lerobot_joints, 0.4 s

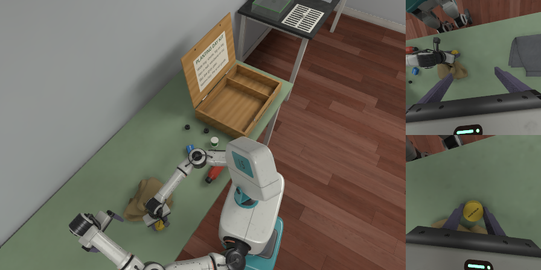R joints 88 -13 -106 60 -84 75 -74, 460 115 17, 1 0 -100, 57 82 0, 57. L joints 110 36 -81 48 -78 115 -172, 552 313 339, -4 -21 -98, 19 96 -22, 128. Torso joints 341. Base. Camera 49 551 1621, 21 -54 -81, -93 -36 0
{"right_j1.pos": 87.8, "right_j2.pos": -12.6, "right_j3.pos": -106.0, "right_j4.pos": 59.6, "right_j5.pos": -84.2, "right_j6.pos": 75.5, "right_j7.pos": -73.6, "right_grip.pos": 44, "left_j1.pos": 110.3, "left_j2.pos": 35.9, "left_j3.pos": -81.4, "left_j4.pos": 47.6, "left_j5.pos": -77.6, "left_j6.pos": 115.2, "left_j7.pos": -172.3, "left_grip.pos": 100, "t1.pos": 341.4, "forward.pos": 0.0, "left.pos": 0.0, "turn_left.pos": 0.0}

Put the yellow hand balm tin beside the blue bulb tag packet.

{"right_j1.pos": 94.3, "right_j2.pos": -4.6, "right_j3.pos": -102.9, "right_j4.pos": 74.5, "right_j5.pos": -82.1, "right_j6.pos": 78.5, "right_j7.pos": -67.5, "right_grip.pos": 39, "left_j1.pos": 110.3, "left_j2.pos": 35.9, "left_j3.pos": -81.4, "left_j4.pos": 47.6, "left_j5.pos": -77.6, "left_j6.pos": 115.2, "left_j7.pos": -172.3, "left_grip.pos": 100, "t1.pos": 341.4, "forward.pos": 0.0, "left.pos": 0.0, "turn_left.pos": 0.0}
